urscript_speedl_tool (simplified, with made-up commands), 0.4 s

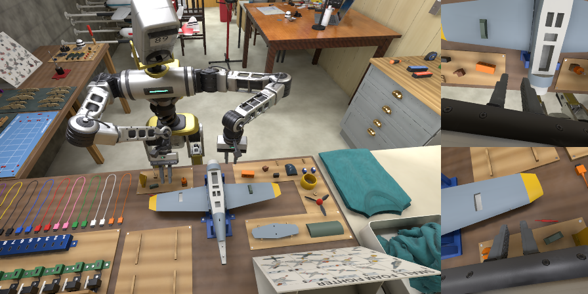R -234 771 532, 5 78 -63, -100 2 -6, 21. L 43 674 564, 0 100 0, -100 0 6, 24. Base. Camera 851, 0 72 69, 100 0 0

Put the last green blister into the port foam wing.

right: speedl(in_tool([-0.013, 0.037, -0.022, -0.23, -0.27, 0.59]), a=5)
right: rq_move(207)
left: speedl(in_tool([0.000, 0.000, 0.000, 0.00, 0.00, 0.00]), a=5)
left: rq_move(200)
set_base([0.000, 0.000, 0.000])
